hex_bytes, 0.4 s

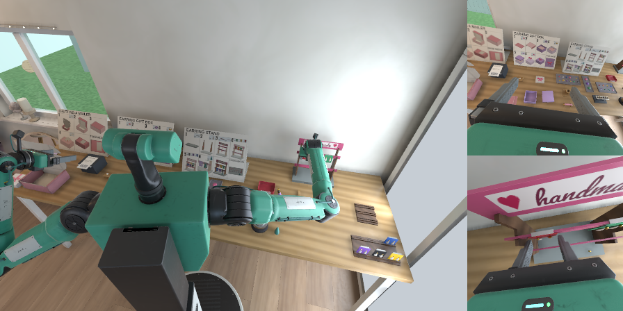R 427 937 1061, 12 85 52, 97 0 -23, 53. L -713 608 726, 26 53 81, 95 0 -31, 110. Base. Camera 1096, -1 65 76, 100 2 0

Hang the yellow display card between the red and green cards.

76E80A6CB80080080083C8027FE8068008008000008007FF7FE
